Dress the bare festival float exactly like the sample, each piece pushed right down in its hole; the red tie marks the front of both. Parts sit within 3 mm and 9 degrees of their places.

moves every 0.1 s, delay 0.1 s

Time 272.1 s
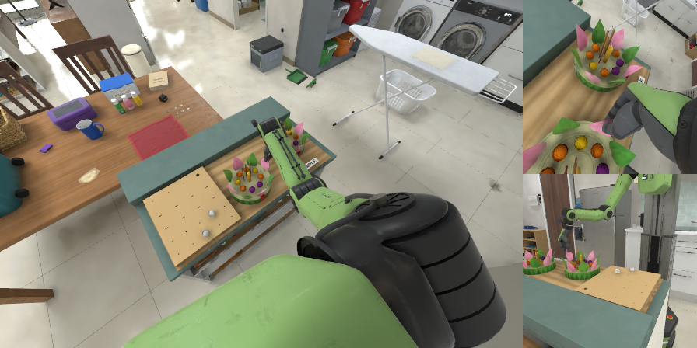C558 R508675380465592482575539554000t516537624i517554625m507545563r489543556e533619306 E472558

R500504500
R500504500
R500504500
R500505500500500500500
R500506500
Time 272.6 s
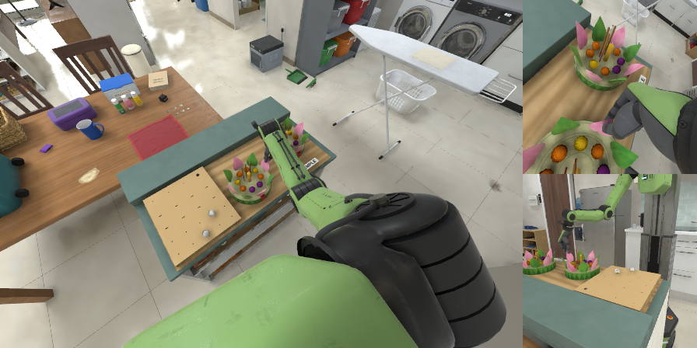C558 R508677380465592482575539554000t516537624i517554625m507545563r489543556e533620306 E472558

R500506500
R500506500
R500506500500500500500
R500505500
R500505500
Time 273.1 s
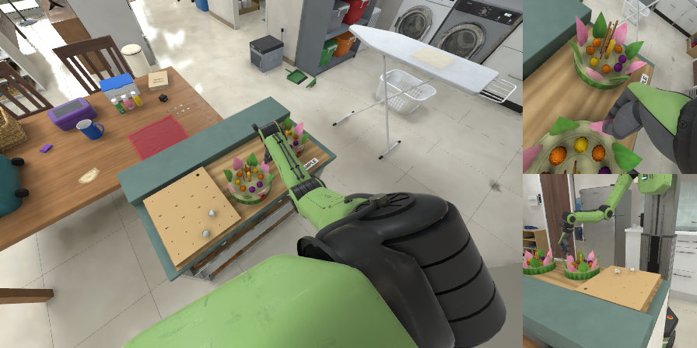C558 R508680380465592481575540553000t516537624i517554625m507545563r489543556e532619306 E472558

R500504500
R500503499
hold
hold
R500501499t502510497i501490497
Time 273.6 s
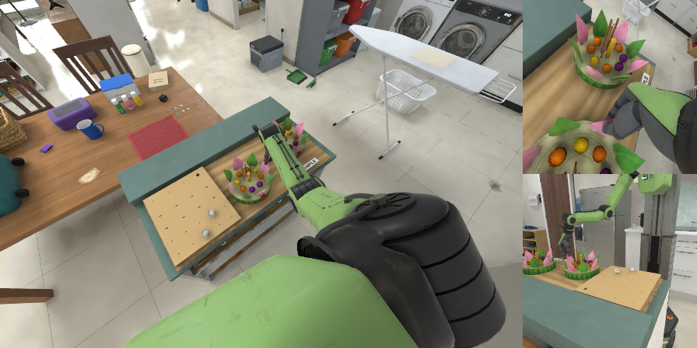C558 R508682381464592482574540554000t516537624i517554625m507545563r489543556e532619306 E472558

R500500499t501505499i500496499
R501500499t500499500i500501500
R501499500t500498500i500502500
R502494501t500497500i500503500
R504487503500500499500t500496500i500504500
R506482505501500499500t500491500i499510500m500500502r500499503
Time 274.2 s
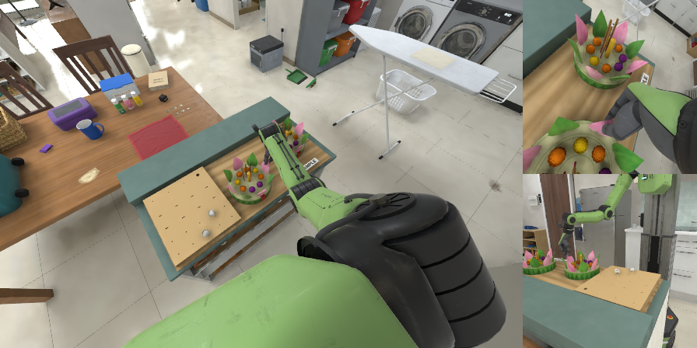C558 R508681380465592481575540553001t515535624i517556626m507545563r489543556e533619306 E472558

R505479505501500498500t500484500i499518500m500499507r500499505
R503472503t500483500i499519500m500500506r500499505
R501464501500501499500m500499507r501499505
R500458500500502499500m499500505r501499505
R500456500500502499500m499499504r501499504
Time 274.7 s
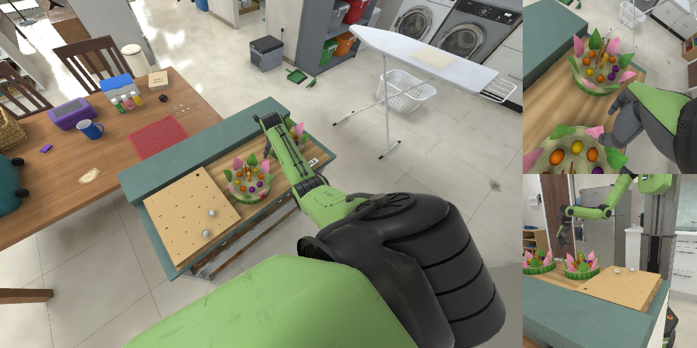C558 R510668382467593483576537553029t515516624i516577626m507544570r490542562e535618307 E472558

R499463500r500499503
R499474500m500500501
R500487500500500500500
hold
hold
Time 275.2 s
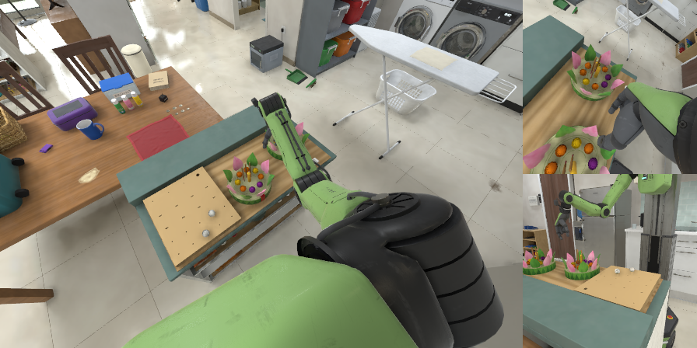C558 R510652382468593484577536552032t515514624i516579626m506543574r490540566e535616310 E472558

hold
hold
hold
hold
hold
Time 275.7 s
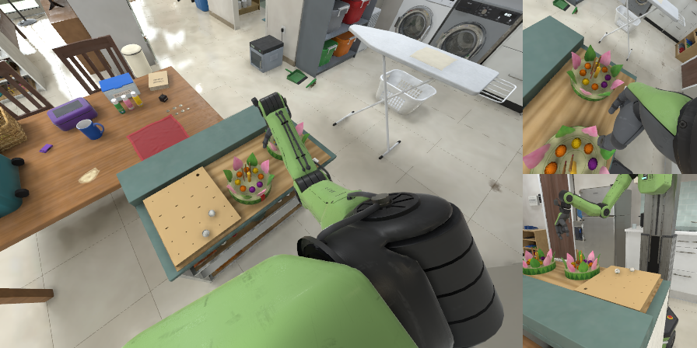C558 R510652382468593484577536552032t515514624i516579626m506544574r490540566e535616310 E472558

hold
hold
hold
hold
hold
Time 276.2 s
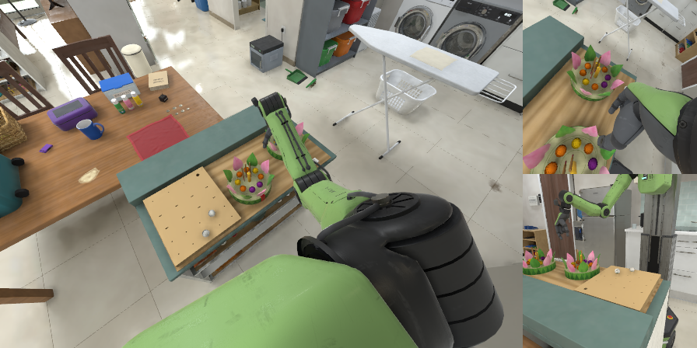C558 R510652382468593484577536552032t515514624i516579626m506544574r490540566e535616310 E472558

done
